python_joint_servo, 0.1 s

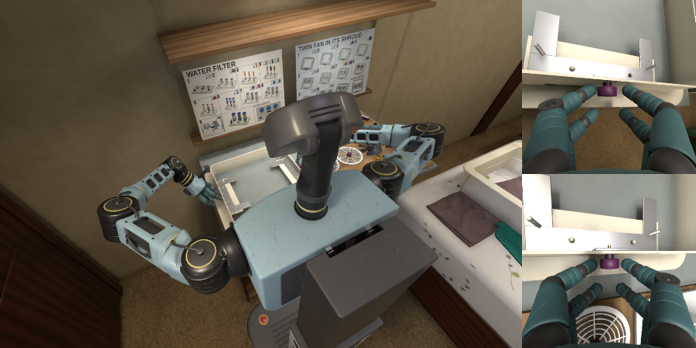R joints 80 80 -97 114 -91 49 -150, 472 -279 45, 31 35 -89, 95 -4 31, 29, tips 18 -22 131, 19 23 131, -19 17 129, -19 -17 129. L joints 89 41 -110 77 -47 70 -155, 483 141 45, -28 -51 -81, -95 3 32, 32, tips 19 24 131, 19 -24 131, -19 -22 131, -19 22 131. Torso joints 650. Base. Camera -188 204 828, 64 -27 -72, -44 -90 -6
right.servo_j([1.399, 1.390, -1.690, 1.983, -1.580, 0.852, -2.611])
right.gripper.move(0.029)
right.move_thumb(0.018, -0.022, 0.131)
right.move_index(0.019, 0.023, 0.131)
right.move_middle(-0.019, 0.017, 0.129)
right.move_ring(-0.019, -0.017, 0.129)
left.servo_j([1.562, 0.720, -1.922, 1.347, -0.829, 1.225, -2.699])
left.gripper.move(0.032)
left.move_thumb(0.019, 0.024, 0.131)
left.move_index(0.019, -0.024, 0.131)
left.move_middle(-0.019, -0.022, 0.131)
left.move_ring(-0.019, 0.022, 0.131)
torso.move(0.650)
base.move(0.000, 0.000, 0.000)

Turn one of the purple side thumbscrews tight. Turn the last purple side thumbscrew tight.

right.servo_j([1.293, 1.542, -1.743, 2.158, -2.026, 0.468, -2.430])
right.gripper.move(0.021)
right.move_thumb(0.018, -0.018, 0.131)
right.move_index(0.019, 0.018, 0.131)
right.move_middle(-0.019, 0.017, 0.131)
right.move_ring(-0.019, -0.016, 0.131)
left.servo_j([1.448, 0.477, -1.901, 0.880, -0.662, 1.607, -2.721])
left.gripper.move(0.023)
left.move_thumb(0.019, 0.020, 0.131)
left.move_index(0.019, -0.018, 0.130)
left.move_middle(-0.019, -0.018, 0.131)
left.move_ring(-0.019, 0.018, 0.131)
